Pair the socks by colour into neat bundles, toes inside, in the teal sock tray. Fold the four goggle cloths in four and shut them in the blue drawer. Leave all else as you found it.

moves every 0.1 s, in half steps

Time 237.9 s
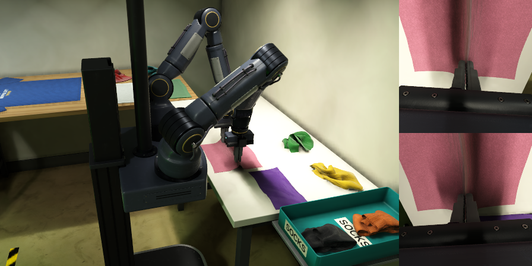C527 R543688561500600500597500525002e555571510 L532689605500600500403500475002e509555613

R490452497e495476477 L488452496
R490452497e494478474 L488452496
R489452494e490476476 L491452495
R489452494e489476478 L489452494
R490452497 L491452495
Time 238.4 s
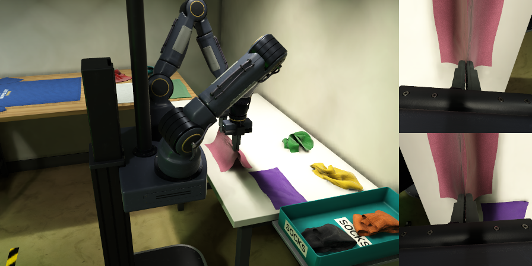C527 R541676561500600500597500525002e552564504 L530677604500600500403500475002e495547613

R490454497 L490454497
R488456496 L488456496
R491462495 L491462495
R493474496 L493472496
R496486498 L496486498
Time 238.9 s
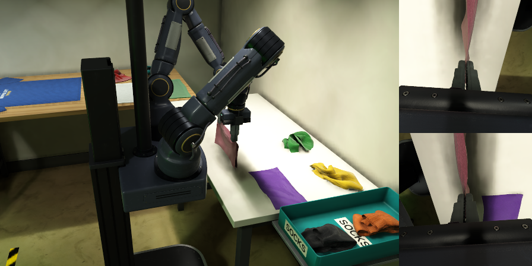C527 R538665560500600500597500525002e549558499 L527665603500600500403500475002e483542612

hold
hold
hold
hold
hold
